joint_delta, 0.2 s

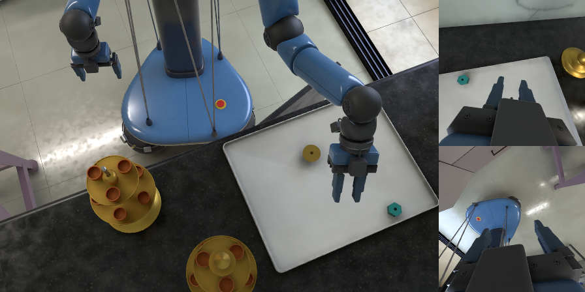R joints 2 -30 140 0 -109 -2, 240 -220 -1, 0 0 -100, 0 -100 0, 94. L joints 21 27 92 16 -82 -22, 684 383 130, 64 -5 -77, -7 -100 0, 35. Torso joints 639. Base. Camera 910 74 1062, -37 3 -93, 8 100 0

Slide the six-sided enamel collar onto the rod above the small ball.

L548533407540539427500 B500500500
